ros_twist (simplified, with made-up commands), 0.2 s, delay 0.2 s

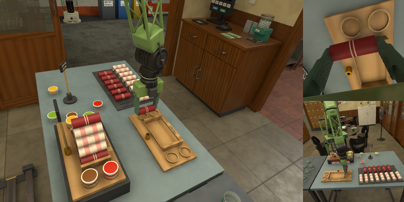R 800 -85 78, 0 0 -100, 88 -47 0, 77. Base. Camera 255 -402 595, 70 38 -60, 53 -84 9

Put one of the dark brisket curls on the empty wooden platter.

twist: {linear: {x: -0.077, y: -0.220, z: 0.002}, angular: {x: -0.03, y: 0.01, z: -0.03}}
gripper: {position: 0.075}
cmd_vel: {linear: {x: 0.000, y: 0.000}, angular: {z: 0.00}}
